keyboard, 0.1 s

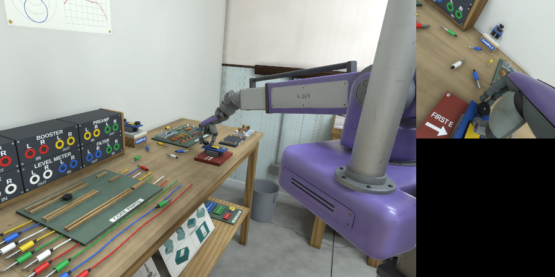R 14 399 1130, 1 100 0, -86 1 51, 30, tips 16 25 122, 24 70 122, 6 70 122, -8 32 78, -18 32 70. Base. Camera 466, 2 32 95, 100 -5 0

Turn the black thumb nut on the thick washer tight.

> q12
